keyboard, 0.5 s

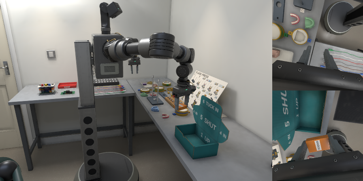R 256 420 971, 0 100 0, -83 0 -55, 64. L -13 413 1784, 4 98 -17, -97 0 -25, 40. Base. Camera 624, 0 32 95, 100 0 0

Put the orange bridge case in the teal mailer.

R> a9 f50 s115 e16 x3
